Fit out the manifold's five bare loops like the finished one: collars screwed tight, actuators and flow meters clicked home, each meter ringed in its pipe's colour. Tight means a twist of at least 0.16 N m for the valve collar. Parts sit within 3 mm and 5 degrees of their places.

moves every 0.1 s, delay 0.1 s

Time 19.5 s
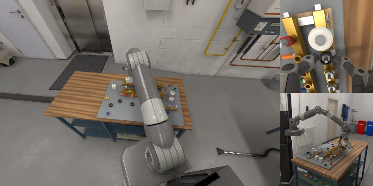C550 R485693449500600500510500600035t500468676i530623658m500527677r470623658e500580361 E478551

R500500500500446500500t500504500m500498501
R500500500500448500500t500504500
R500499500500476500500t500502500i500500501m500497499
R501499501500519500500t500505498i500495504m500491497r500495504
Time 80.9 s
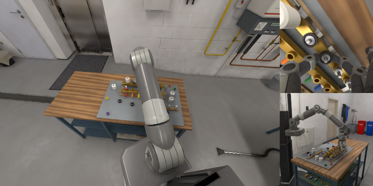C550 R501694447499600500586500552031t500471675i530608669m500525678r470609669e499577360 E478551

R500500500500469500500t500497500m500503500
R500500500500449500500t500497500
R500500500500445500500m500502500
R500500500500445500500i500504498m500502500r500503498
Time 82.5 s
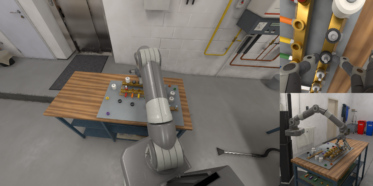C550 R501694447500600500510500599029t500471675i530614666m500524677r470616664e507576361 E478551

R500500500500555500500i500495504r500493505
R500500500500555500500t500504499i500499501m500494498r500499501
R500499500500554500500t500499500i500503498m500500501r500505497
R500500500500529500500t500498500m500501500r500505496
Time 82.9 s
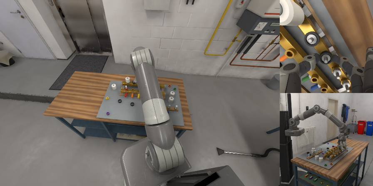C550 R501694447500600500581500558031t500471676i530610669m500525678r470611668e499577360 E478551

R501500499500485500500t500497500m500502500
R501500500500455500500t500496500m500503499
R500500500500446500500
R500500500500445500500t500499500i500503497m500503500r500503498
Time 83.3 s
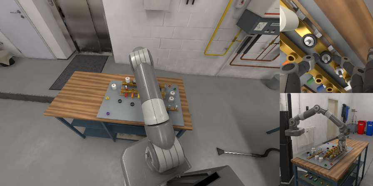C550 R501694447500600500562500578037t500468676i530613667m500528678r470614665e503576361 E478551

R500500500500445500500i500506495r500506495
R500499500500446500500t500502500i500511491m500498500r500509493
R500499500500446500500t500505499i500509492m500492498r500503498
R499500500500446500500t500504500i500509492m500496500r500504496
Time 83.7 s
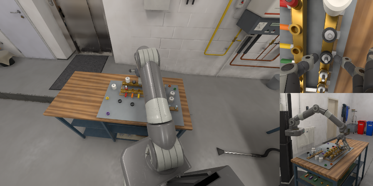C550 R500694447500600500483500598037t500468676i530618663m500529678r470622659e511575362 E478551

R500500500500446500500t500504500m500498501r500502498
Rt500500501m500500501
R500500500500512500500t500503499i500498502m500494498r500498502
R499501500500541500500t500507498i500493506m500488496r500493506
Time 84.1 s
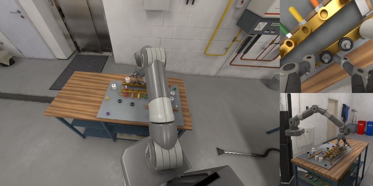C550 R500694447500600500434500575033t500470676i530624657m500527678r470625657e514575362 E478551

R500500500500549500500t500508497m500487495r500493506
R501500500500549500500t500510497i500492506m500487496r500492506
R501500500500549500500i500492506r500492506
R499499500500538501500i500492506r500492506
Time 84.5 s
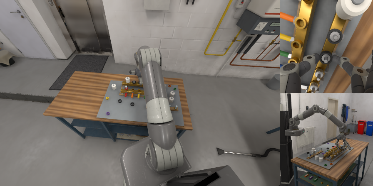C550 R501694447500600500501500600029t500471675i530616664m500524677r470616664e508576361 E478551

R497499500500518501500i500492505r500492505
R498500500500504500500i500492505m500488497r500492505
Ri500492505r500492505
Ri500492505r500492504
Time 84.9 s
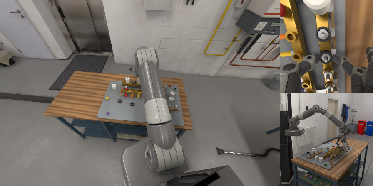C550 R501694447500600500526500597029t500472675i530606671m500524677r470606671e506576361 E478551

R499500500500502500500t500516495i500496502m500478492r500496502
R499500500500505500500t500524490i500499500m500466484
R498500500500511500500t500526490i500499500m500464483r500497501e500500500
R498500500500518500500t500526490i500497501m500463483
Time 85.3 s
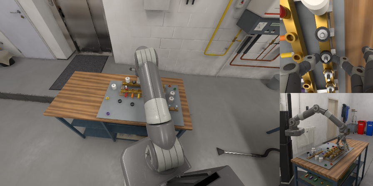C550 R501694447500600500531500595028t500472675i530600674m500523677r470600674e506576361 E478551

R499499500500521500500i500496502r500496502
R499499500500521500500i500496502
R499499501500517501500r500498501
hold
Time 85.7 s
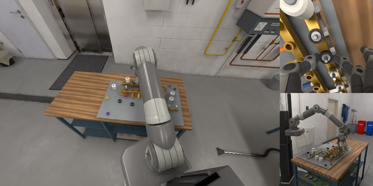C550 R501694447500600500557500582028t500473675i530596676m500524677r470596676e504576361 E478551

R497499502500503500500
hold
hold
R499500501t500523491i500499500m500467485
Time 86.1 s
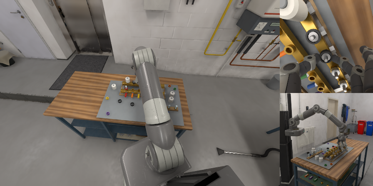C550 R501694447500600500561500579027t500473675i530595676m500523677r470595676e504576361 E478551

R500500500t500517495m500476491
Rt500506499m500491498
Rt500499500i500501500m500501500
Rt500498500m500502500
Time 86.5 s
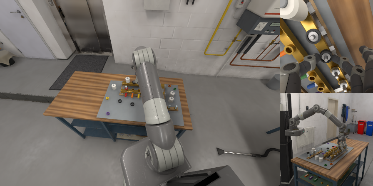C550 R501694447500600500561500579031t500471676i530595676m500525678r470595676e504576361 E478551

Rt500497500m500503500
Rt500496500m500503500
Rt500494500i500514492m500506500r500515492
Rt500496500i500520488r500519489
Rt500499500i500522486r500522486
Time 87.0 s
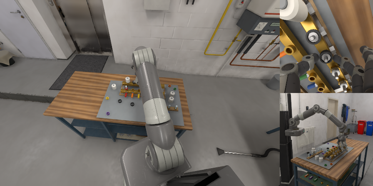C550 R501694447500600500561500579041t500466676i530603672m500530678r470603672e504576361 E478551

R500494500t500498500i500515489m500504500r500515489
R500483500t500498500i500509493r500511492
R494471494500495500500i500505495r500506495
R483462484500486500500i500503497
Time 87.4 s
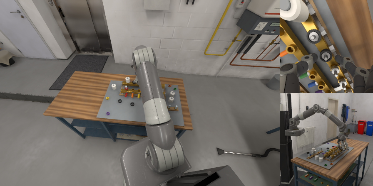C550 R501689446500600500561500579047t500464676i530622659m500534678r470622659e504571358 E478551

R471463473500476500500
R461476463499468500500r500501499
R456489459499463500500
R454496458499461499500
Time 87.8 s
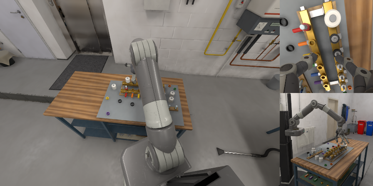C550 R487676434499600501525500597048t500463676i530624657m500535678r470624657e501558347 E478551

R453499457499461499500
R454503457498462500500
R455511458498463500500
R458520460499464500500
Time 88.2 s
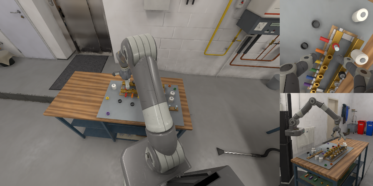C550 R467677415500600499465501594048t500463676i530624657m500535678r470624657e497552339 E478551

R464531466499470500500
R476546478500481500500
R487551489500490500500
R495540496
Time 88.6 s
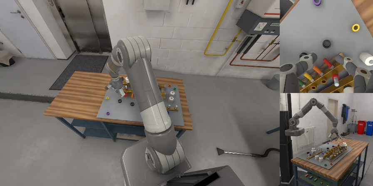C550 R453693402501600499432502573048t500463676i530624657m500535678r470625657e491558343 E478551

R499524499
R501510500
hold
hold
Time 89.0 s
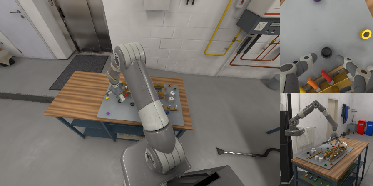C550 R452702402501600499431502573048t500463676i530624657m500535678r470625657e489562345 E478551

hold
R500511500
R501521501500499500500
R501520501t500504499i500499501m500494499r500498501
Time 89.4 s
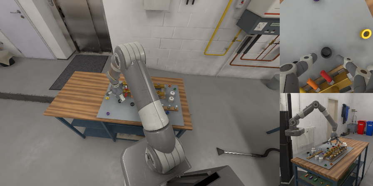C550 R452705402501600499431502573048t500463676i530624657m500535678r470625657e488564348 E478551

R500512501t500503500i500501500m500497500r500501500
R500505499t500511500m500490500
R500502499t500503500i500499501m500495500r500501500
Rt500510498i500494505m500484496r500495505
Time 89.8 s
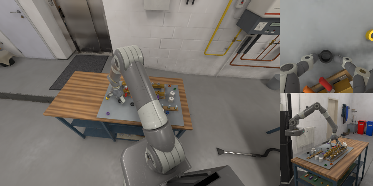C550 R452710402501600499431501572036t500469676i530625657m500529678r470625656e488566349 E478551

Rt500516495i500493506m500474491r500493506
R501499499t500518494i500492506m500474490r500493506
R500497500t500519494i500492506m500475490r500492506
R500492500i500492506r500492506
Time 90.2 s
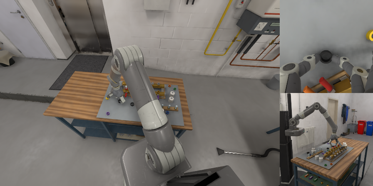C550 R452709402501600499431501572028t500472675i530616664m500523676r470618663e488566348 E478551

R500487500i500492505r500492506
R500485500i500492505m500474490r500492505
R500486500i500492505r500493505
R500491500i500492505r500494503
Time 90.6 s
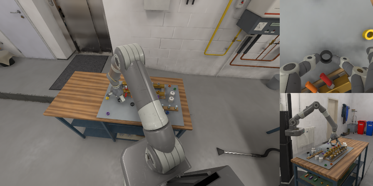C550 R452704402501600499431501572028t500473675i530607670m500524677r470608670e489562346 E478551

Ri500492504r500496502
R500500500r500499500
Ri500496502r500496502
R500497500i500497501r500495502
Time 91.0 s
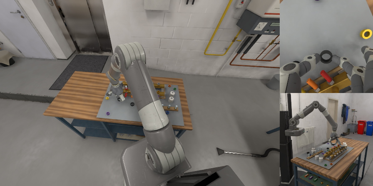C550 R452703402501600499431501572028t500473675i530598675m500524677r470603672e490562346 E478551

R501487500
R504475502i500498501r500496502
R515463511500499500500r500496502
R529458520499498500500
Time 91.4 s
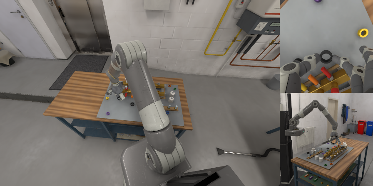C550 R454695403501600499430501572028t500473675i530595676m500524677r470597675e493557343 E478551

R541464529499497500500
R549474534499496500500
R552482536499496500500
R553486537500496500500
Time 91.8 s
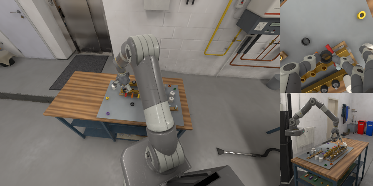C550 R472680416500600499427501568028t500473675i530595677m500524677r470595676e506554344 E478551

R553488537500496500500
R553490537500496500500
R554494537500496500500
R554500537500497500500
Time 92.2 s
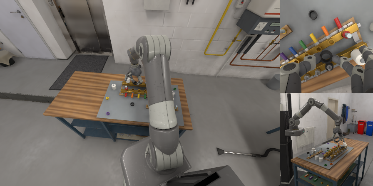C550 R496675432500600498422501563028t500473675i530595677m500524677r470595676e517558350 E478551

R548514533500497500500
R539528527500497499500
R522533516
R507529506
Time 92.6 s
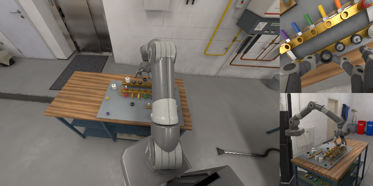C550 R516683445500600497420502560028t500473675i530595677m500524677r470595676e523570360 E478551

R500516500501500500500
R499505499
hold
hold
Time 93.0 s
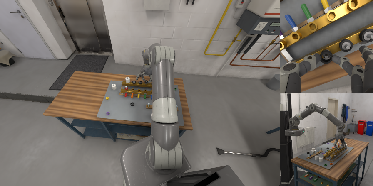C550 R516689445500600497420502559028t500473675i530595677m500524677r470595676e524572361 E478551

hold
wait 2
R499500500
R498502500
R499503500
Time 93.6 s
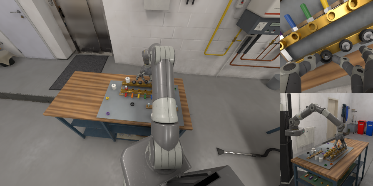C550 R516690445500600498420502559028t500473675i530595677m500524677r470595676e524573361 E478551

R500504500
R500504500
R500504500
R500504500
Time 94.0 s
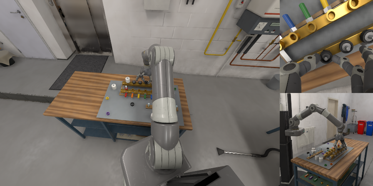C550 R516692445500600498420502559028t500473675i530595677m500524677r470595676e523573362 E478551

R500503500
hold
hold
R499501500500521500500t500515495m500478492
R499501500500542500500t500513496m500481493
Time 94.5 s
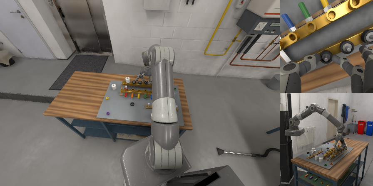C550 R516692445500600498422502563028t500473675i530595677m500524677r470595676e523574362 E478551

R499500500500551500500t500512496m500483494
R499500500501554500500t500510497m500485495
R499501500501555500500
R499501500501555499500t500509497m500487496
